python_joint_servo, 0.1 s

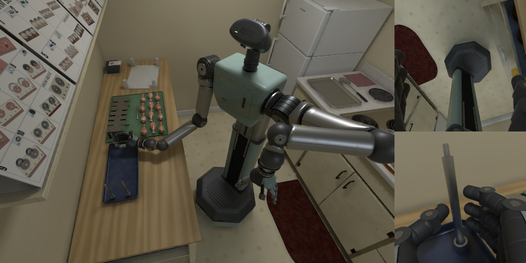R joints 7 -3 11 74 42 10 95, 602 -511 87, 61 -79 -1, -79 -61 -3, 18, tips 0 -23 144, 23 13 146, 0 12 146, -23 13 146. L joints 156 67 -140 138 -84 24 -90, 354 341 331, 0 0 -100, 48 -88 0, 126, tips 0 76 145, 23 -74 147, 0 -74 147, -23 -74 147. Torso joints 869. Base. Camera 800 462 1106, -46 -49 -74, -74 67 1
right.servo_j([0.125, -0.058, 0.199, 1.287, 0.732, 0.171, 1.660])
right.gripper.move(0.018)
right.move_thumb(0.000, -0.023, 0.144)
right.move_index(0.023, 0.013, 0.146)
right.move_middle(0.000, 0.012, 0.146)
right.move_ring(-0.023, 0.013, 0.146)
left.servo_j([2.722, 1.175, -2.443, 2.406, -1.459, 0.418, -1.568])
left.gripper.move(0.126)
left.move_thumb(0.000, 0.076, 0.145)
left.move_index(0.023, -0.074, 0.147)
left.move_middle(0.000, -0.074, 0.147)
left.move_ring(-0.023, -0.074, 0.147)
torso.move(0.869)
base.move(0.000, 0.000, 0.000)

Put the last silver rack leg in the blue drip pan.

right.servo_j([0.097, -0.075, 0.188, 1.329, 0.742, 0.168, 1.646])
right.move_middle(0.000, 0.013, 0.146)
left.servo_j([2.724, 1.177, -2.443, 2.407, -1.460, 0.418, -1.568])
